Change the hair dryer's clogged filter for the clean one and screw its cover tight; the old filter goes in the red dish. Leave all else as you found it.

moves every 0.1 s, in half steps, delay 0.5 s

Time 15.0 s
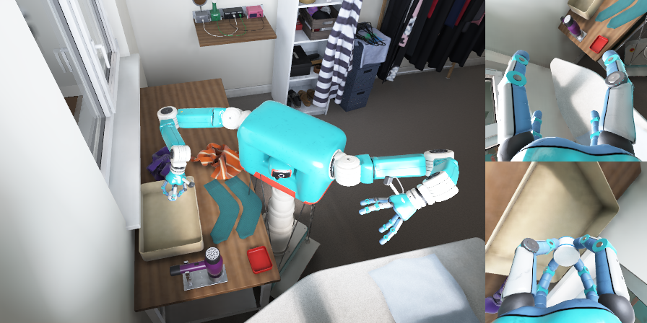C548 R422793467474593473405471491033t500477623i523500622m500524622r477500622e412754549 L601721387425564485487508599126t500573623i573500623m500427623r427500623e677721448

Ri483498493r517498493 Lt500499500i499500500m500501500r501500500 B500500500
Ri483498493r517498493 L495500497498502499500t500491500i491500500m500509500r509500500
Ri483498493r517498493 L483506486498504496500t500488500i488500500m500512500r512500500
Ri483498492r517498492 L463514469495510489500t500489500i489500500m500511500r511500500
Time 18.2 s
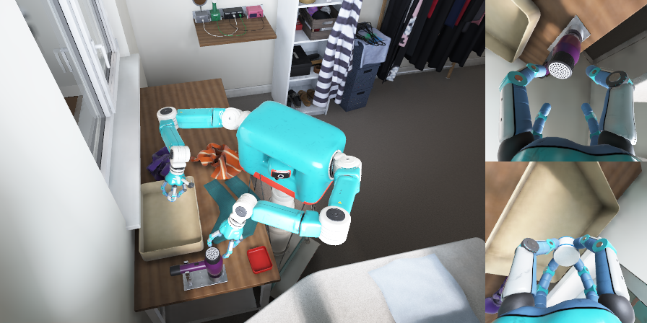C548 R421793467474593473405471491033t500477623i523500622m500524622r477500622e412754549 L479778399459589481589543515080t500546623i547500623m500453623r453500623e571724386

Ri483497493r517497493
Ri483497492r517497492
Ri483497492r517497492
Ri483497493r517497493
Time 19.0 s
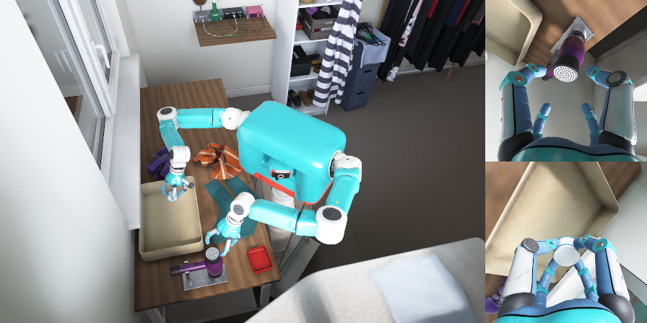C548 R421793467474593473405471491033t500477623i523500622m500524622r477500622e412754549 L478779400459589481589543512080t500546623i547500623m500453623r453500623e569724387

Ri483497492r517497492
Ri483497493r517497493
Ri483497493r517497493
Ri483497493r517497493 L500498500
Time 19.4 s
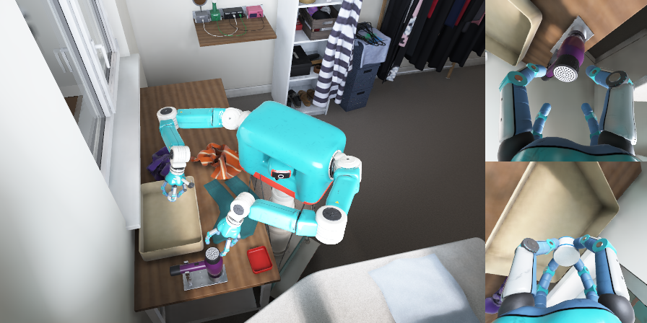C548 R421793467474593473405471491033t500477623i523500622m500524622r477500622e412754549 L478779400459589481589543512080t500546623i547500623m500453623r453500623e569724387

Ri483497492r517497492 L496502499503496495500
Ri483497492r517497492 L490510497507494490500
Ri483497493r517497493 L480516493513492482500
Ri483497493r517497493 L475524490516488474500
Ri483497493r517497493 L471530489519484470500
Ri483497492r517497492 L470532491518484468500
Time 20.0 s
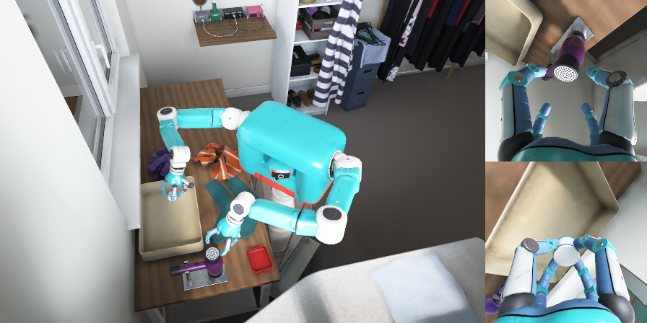C548 R421793467474593473405471491033t500477623i523500622m500524622r477500622e412754549 L478778400459589481589543512080t500546623i547500623m500453623r453500623e569724387

Ri483497492r517497492 L476534493517484470500
Ri483497493r517497493 L483534493513486475500
Ri483497493r517497493 L492536497510490483500
Ri483497493r517497493 L498532499504494491500
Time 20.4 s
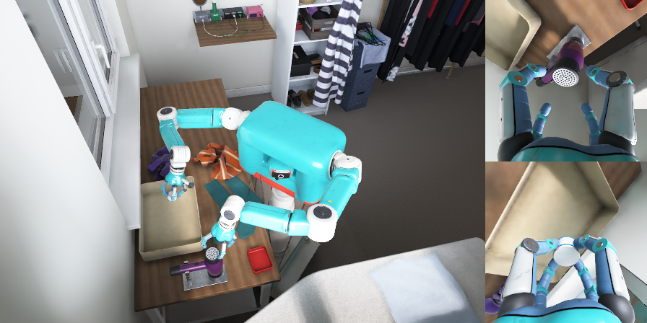C548 R421793467474593473405471491033t500477623i523500622m500524622r477500622e412754549 L474782399472595487593530521080t500546623i547500623m500453623r453500623e560727391

Ri483497492r517497492 L501524498501498496500
Ri483497492r517497492 L500514500
Ri483497493r517497493 L500506500
Ri483497493r517497493
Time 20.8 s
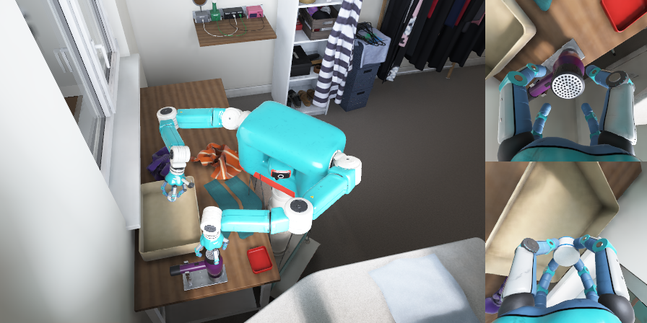C548 R421793467474593473405471491033t500477623i523500622m500524622r477500622e412754549 L470791397495600498594505534080t500546623i547500623m500453623r453500623e545734402

Ri483497493r517497493 L502496501
Ri483497492r517497492
Ri483497492r517497492
Ri483497492r517497492
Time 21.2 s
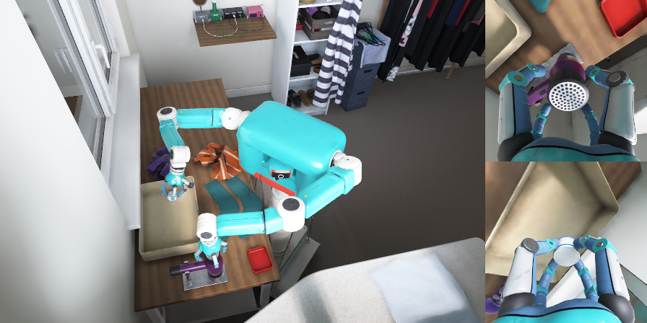C548 R421793467474593473405471491033t500477623i523500622m500524622r477500622e412754549 L469797397500600500593499536080t500546623i547500623m500453623r453500623e541738406

Ri483497493r517497493
Ri483497493r517497493
Ri483497493r517497493 Lt500495500i495500500m500505500r505500500
Ri483497492r517497492 L504500501t500488500i488500500m500512500r512500500
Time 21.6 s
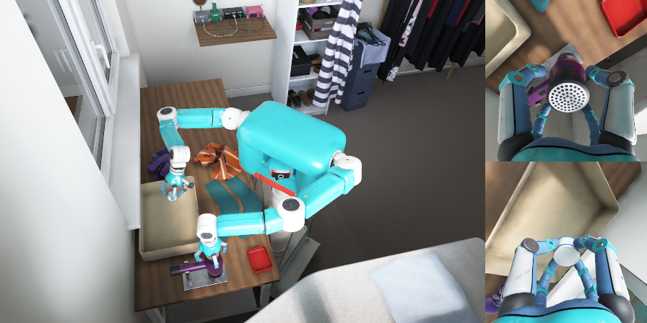C548 R421793467474593473405471491033t500477623i523500622m500524622r477500622e412754549 L469797397500600500593500536080t500546623i547500623m500453623r453500623e541738406

Ri483497492r517497492 L504502501t500488500i488500500m500512500r512500500
Ri483497492r517497492 Lt500489500i488500500m500512500r512500500
Ri483497493r517497493 L502498501t500494499i492500499m500508499r508500499
Ri483497493r517497493 Lt500483494i477500492m500523492r523500492
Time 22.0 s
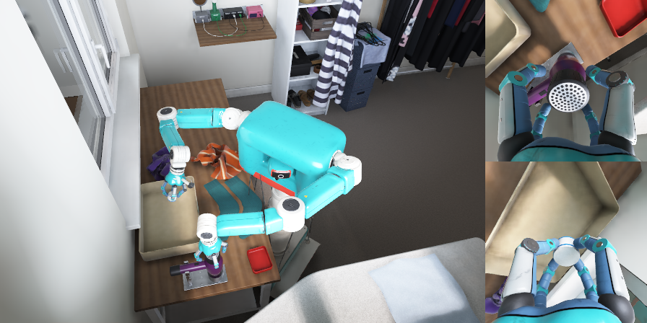C548 R421793467474593473405471491033t500477623i523500622m500524622r477500622e412754549 L469797397500600500593500537080t500546623i547500623m500453623r453500623e541738406

Ri483497493r517497493 L502498501500496500500t500471486i463500480m500538479r538500479
Ri483497492r517497492 L502496501500486500500t500468482i458500474m500542473r543500473
Ri483497492r517497492 L502496501500474500500t500469484i460500476m500540475r541500475
Ri483497492r517497492 L502496501500452500500t500470485i461500477m500540477r540500477
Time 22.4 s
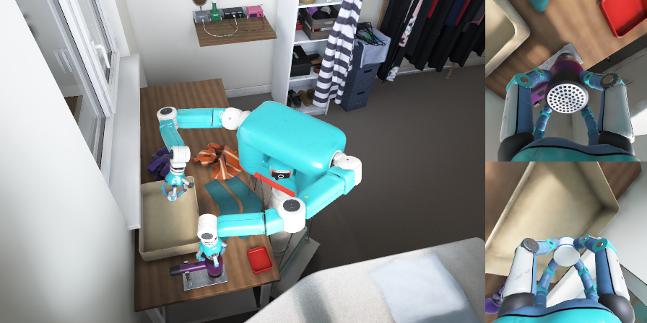C548 R421793467474593473405471491033t500477623i523500622m500524622r477500622e412754549 L470798397500600500593500537056t500535624i535500623m500465623r465500623e542738405

Ri483497493r517497493 L501494498498430499500
Ri483497493r517497493 L501494498498408499500
Ri483497493r517497493 L502494501498392499500
Ri483497492r517497492 L502494501500388500500
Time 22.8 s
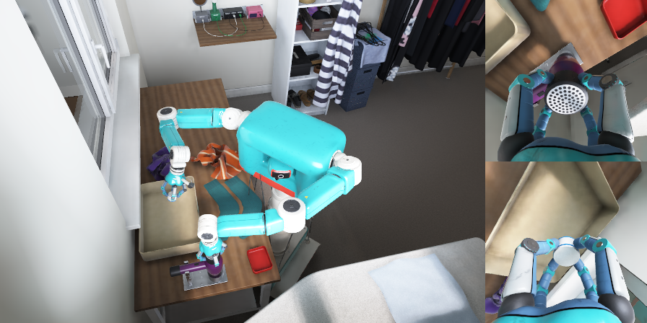C548 R421793467474593473405471491033t500477623i523500622m500524622r477500622e412754549 L470798397500600500591500541050t500532622i532500622m500468622r468500622e542739405

Ri483497492r517497492 L502494501500388500500
Ri483497492r517497492 L502494501498388499500
Ri483497493r517497493 L500496503500388497500
Ri483497493r517497493 L500496503500386497500
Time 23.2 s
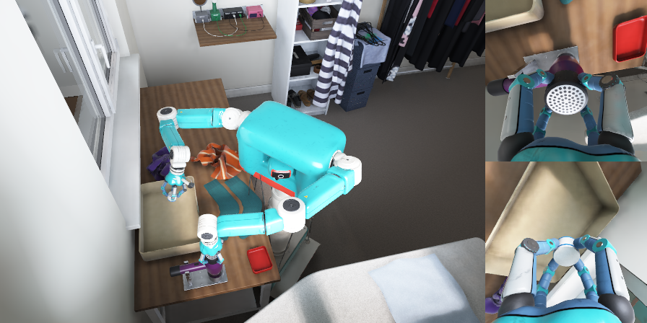C548 R421793467474593473405471491033t500477623i523500622m500524622r477500622e412754549 L470798397500600500562500579050t500532622i532500622m500468622r468500622e542738405

Ri483497493r517497493 L500494503498388499500
Ri483496492r517496492 L502494501498388499500
Ri483496492r517496492 L502494501500388500500
Ri483496492r517496492 L502496501501388498500
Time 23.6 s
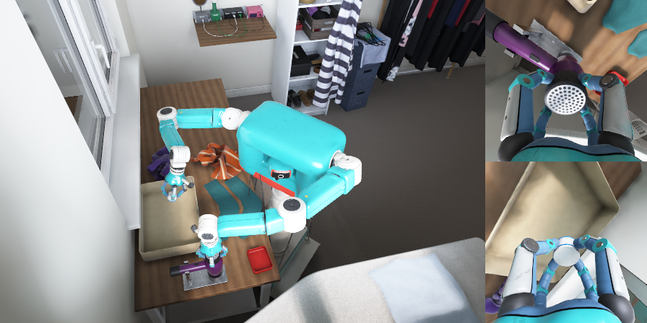C548 R421793467474593473405471491033t500477623i523500622m500524622r477500622e412754549 L470798397500600500473500596050t500532622i532500622m500468622r468500622e542737405

Ri483496493r517496493 L502496501500388497500
Ri483496493r517496493 L502496504500388497500
Ri483496493r517496493 L503496502498388499500
Ri483496492r517496492 L502494501500388500500
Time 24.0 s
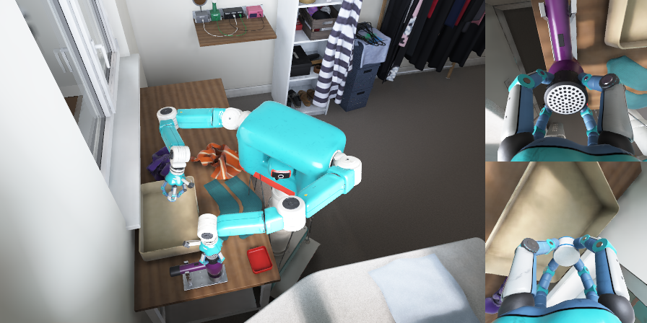C548 R421793467474593473405471491033t500477623i523500622m500524622r477500622e412754549 L470798397500600500416500554050t500532622i532500622m500468622r468500622e542737406

Ri483496492r517496492 L502496501501388498500
Ri483496492r517496492 L502496501501388498500
Ri483496493r517496493 L502496504500388497500
Ri483496493r517496493e499500502 L502496501500388497500e497488505
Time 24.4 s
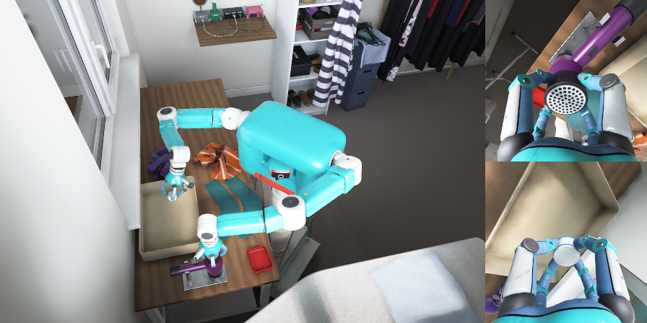C548 R421793467474593473405471491033t500477623i523500622m500524622r477500622e412754549 L470798397500600500404500473050t500532622i532500622m500468622r468500622e541736406

Ri483496493r517496493 L502496501500388500500
Ri483496492r517496492 L502496501500388500500
Ri483496492r517496492 L502496501501390498500
Ri483496492r517496492 L500496503501390498500
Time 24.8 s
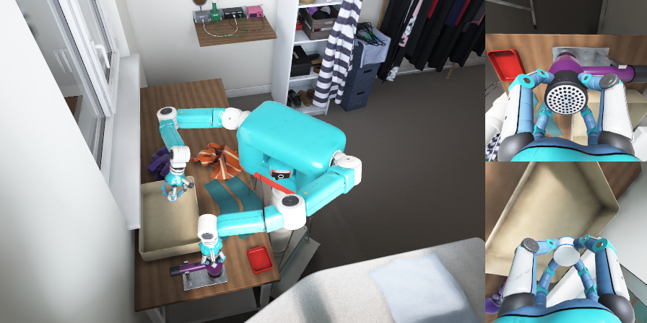C548 R421793467474593473405471491033t500477623i523500622m500524622r477500622e412754549 L470797397500600500465500406050t500532622i532500622m500468622r468500622e541734406

Ri483496493r517496493 L502496501500392500500
Ri483496493r517496493 L502496501500408500500
Ri483496493m500482492r517496493 L502496501500432500500
Ri483496492r517496492 L502496501500464500500
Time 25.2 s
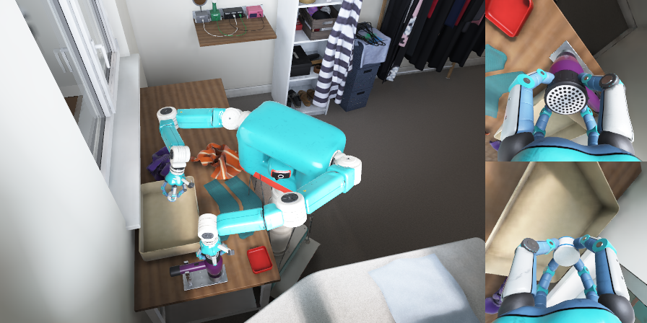C548 R421793467474593473405471491033t500477623i523500622m500524622r477500622e412754549 L470797397500600500537500407050t500532622i532500622m500468622r468500622e541732407

Ri483496492r517496492 L502496501500488500500
Rt500513494i483496492r517496492
Ri483496493r517496493
Ri483496493r517496493
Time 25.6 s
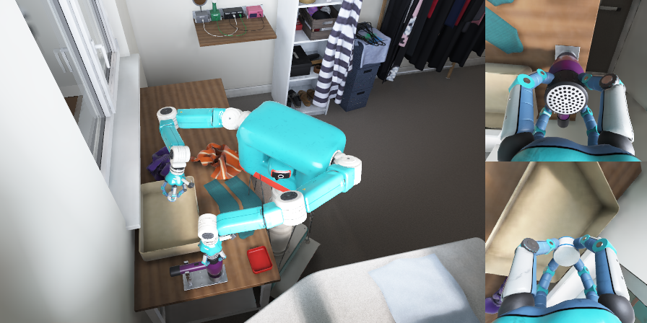C548 R421793467474593473405471491033t500477623i523500622m500524622r477500622e412754549 L470797397500600500593500464050t500532622i532500622m500468622r468500622e541731408

Ri483496493r517496493
Ri483496492r517496492 Lt500478491i470500487m500530486r530500486
Ri483496492r517496492 L502496501500504500500t500493498i490500498m500510498r510500498
Ri483496492r517496492 L502496501500508500500t500501500i501500500m500499500r499500500
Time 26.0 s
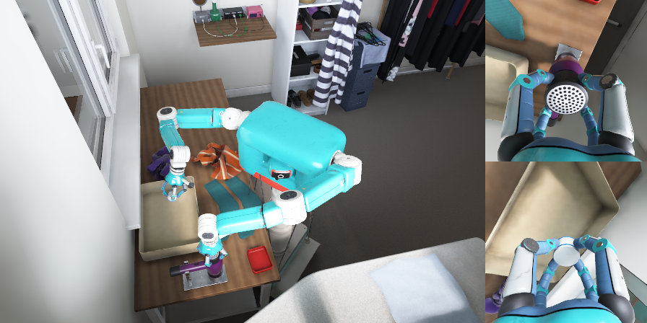C548 R421793467474593473405471491033t500477623i523500622m500524622r477500622e412754549 L470797397500600500596500474050t500532622i532500622m500468622r468500622e541730408

Ri483496493r517496493 L502496501500514500500t500502500i502500500m500498500r498500500
Ri483496493r517496493 L502498501500524500500t500503500i503500500m500497500r497500500
Ri483496493r517496493 L502498501500544500500t500504500i503500500m500496500r496500500
Ri483496492r517496492 L500496503502566501500t500505500i506500500m500494500r495500500
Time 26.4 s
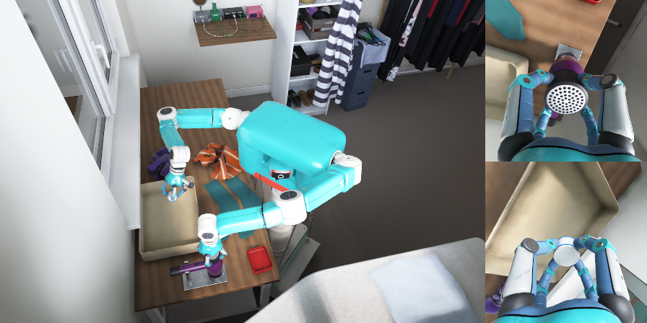C548 R421793467474593473405471491033t500477623i523500622m500524622r477500622e412754549 L470797397500600500596500474050t500532622i532500622m500468622r468500622e541730408

Ri483496492r517496492 L499496502500588503500
Ri483496492r517496492 L500498500500604503500t500503500m500497500r497500500
Ri483496493r517496493 L502498501499610502500
Ri483496493r517496493 L502498501499612502500i501500501
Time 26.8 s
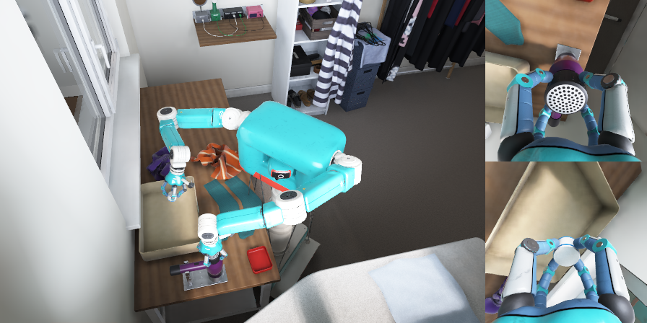C548 R421793467474593473405471491033t500477623i523500622m500524622r477500622e412754549 L470797397500600500591500459057t500535623i535500622m500465623r465500623e541731408

Ri483496493r517496493 L500496503500612500500
Ri483496492r517496492 L500496503500610500500
Ri483496492r517496492 L500498503500612503500
Ri483496492r517496492 L503498500500612503500
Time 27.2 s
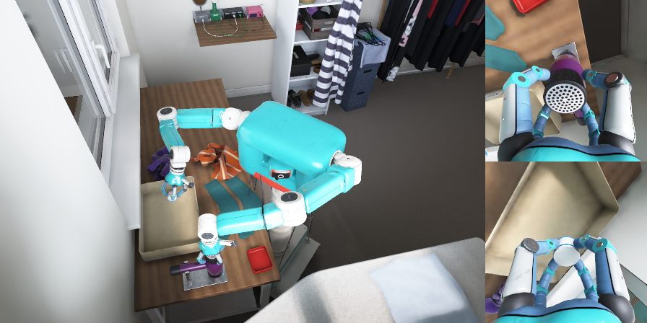C548 R421793467474593473405471491033t500477623i523500622m500524622r477500622e412754549 L470797397500600500554500416066t500540623i540500622m500460623r461500623e541732407

Ri483496493r517496493 L503496500502614501500
Ri483496493r517496493 L500496503500614500500
Ri483496493r517496493 L499498504499612502500
Ri483496492r517496492 L502498501500612503500
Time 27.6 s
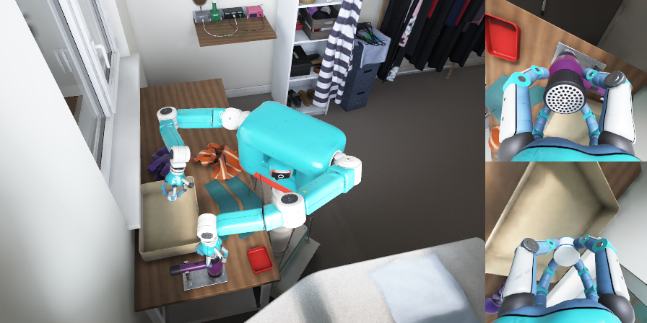C548 R421793467474593473405471491033t500477623i523500622m500524622r477500622e412754549 L470797397500600500474500404067t500540623i541500623m500460623r460500623e541734407

Ri483496492r517496492 L501496498502612501500
Ri483496492r517496492 L502496501500612500500
Ri483496493r517496493 L500498503500614503500
Ri483496493r517496493 L502496501500612503500
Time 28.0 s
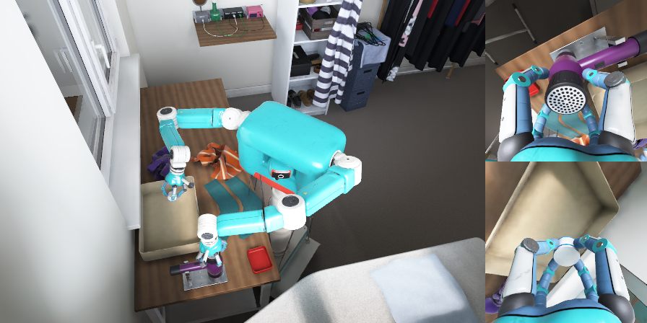C548 R421793467474593473405471491033t500477623i523500622m500524622r477500622e412754549 L470797397500600500410501455067t500540623i541500623m500460623r460500623e541735406

Ri483496493r517496493 L500496500500612503500
Ri483496492r517496492 L499496502500608500500
Ri483496492r517496492 L500498503500592500500
Ri483496492r517496492 L502498501500568500500
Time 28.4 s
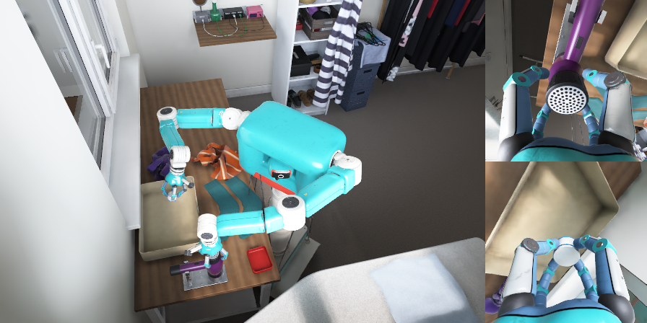C548 R421793467474593473405471491033t500477623i523500622m500524622r477500622e412754549 L470797397501600500407501537067t500540623i541500623m500460623r460500623e541736406

Ri483496493r517496493 L503498500500536500500
Ri483496493r517496493
Ri483496493r517496493
Ri483496492r517496492 L502496501
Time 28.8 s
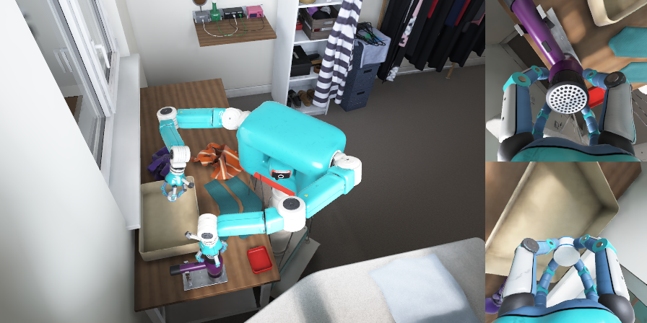C548 R421793467474593473405471491033t500477623i523500622m500524622r477500622e412754549 L470797397500600500464500593067t500540623i541500623m500460623r460500623e541737406

Ri483496492r517496492 Lt500495501i495500500m500505501r505500501
Ri483496492r517496492 L502496501499498502500r504500501
Ri483496493r517496493 L502496501499496502500t500490498i484500496m500515497r515500497
Ri483496493r517496493 Lt500497500i496500500m500504500r504500500
